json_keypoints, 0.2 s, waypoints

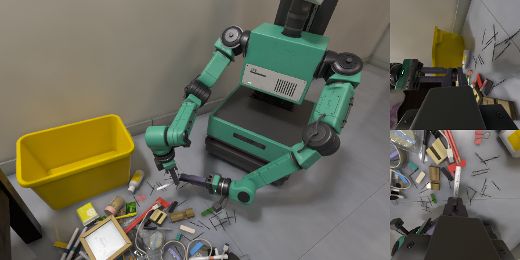R 498 -168 124, -18 20 -96, -62 -78 -5, 9. L 473 -146 125, 16 -97 -19, -24 15 -96, 12. Camera 948 112 815, -69 -34 -64, -51 86 9
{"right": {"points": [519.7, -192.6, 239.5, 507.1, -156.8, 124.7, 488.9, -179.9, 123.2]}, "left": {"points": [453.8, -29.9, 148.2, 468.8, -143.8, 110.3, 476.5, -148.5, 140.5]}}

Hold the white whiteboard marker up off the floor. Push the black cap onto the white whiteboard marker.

{"right": {"points": [519.5, -192.1, 239.4, 503.8, -159.7, 124.5, 491.4, -175.4, 123.5]}, "left": {"points": [456.0, -31.6, 147.0, 472.8, -146.1, 113.9, 477.8, -149.2, 133.2]}}
